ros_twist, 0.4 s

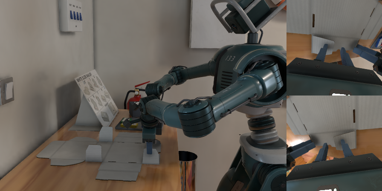R 405 -57 51, 2 44 -90, -3 -90 -44, 42. L 409 56 51, -1 -44 -90, -4 -90 44, 42. Base. Camera 387 1220 480, 4 -98 -19, -100 -5 1

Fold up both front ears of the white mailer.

right_twist: {linear: {x: 0.000, y: 0.011, z: -0.044}, angular: {x: -0.02, y: 0.02, z: 0.00}}
right_gripper: {position: 0.042}
left_twist: {linear: {x: 0.001, y: -0.011, z: -0.043}, angular: {x: 0.01, y: -0.03, z: 0.00}}
left_gripper: {position: 0.042}
cmd_vel: {linear: {x: 0.000, y: 0.000}, angular: {z: 0.000}}
